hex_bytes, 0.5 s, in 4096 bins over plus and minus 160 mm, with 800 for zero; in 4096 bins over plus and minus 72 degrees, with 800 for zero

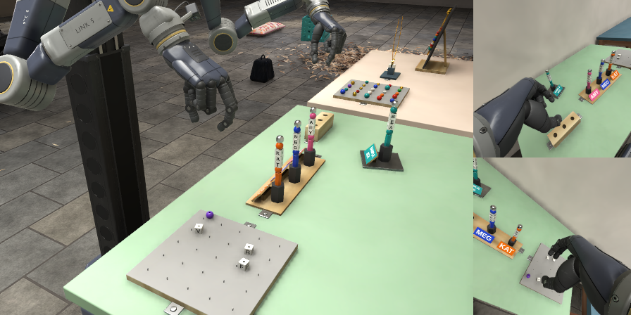R -49 279 680, 1 100 0, 86 -1 -50, 47, tips 15 16 124, 24 78 125, 7 78 125, -10 40 66, -21 39 60. L 241 282 1130, -21 91 -36, -63 15 76, 18, tips 15 -23 124, 15 -71 126, 6 -43 74, -10 -40 66, -21 -39 59. Base. Camera 487, 0 47 88, 100 0 0

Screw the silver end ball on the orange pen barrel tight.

77B79A80980080080083B8008008008008008008008008008008008008008008007FE7FD802800800800CFB800800800800800800800800800800800800800800800800800800
